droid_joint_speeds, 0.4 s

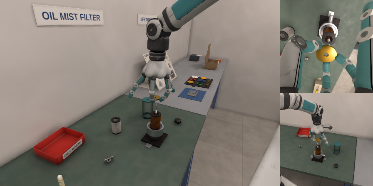R joints -5 14 109 0 57 -150, 542 44 210, 0 0 -100, -91 42 0, 40, tips 0 -27 146, 98 -32 141, 16 23 146, -17 23 146, -94 -31 143. Torso joints 647. Base. Camera 152 486 483, 67 -62 -40, -67 -74 1

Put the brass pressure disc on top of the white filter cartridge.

[-0.16, 0.40, -0.58, -0.01, 0.17, 0.00, 0.84, 0.000, 0.000, 0.000, 0.000, 0.000, 0.000, 0.000, 0.000, 0.000, 0.000, 0.000, 0.000, 0.000, 0.000, 0.000, 0.000, 0.000, 0.000, 0.000]
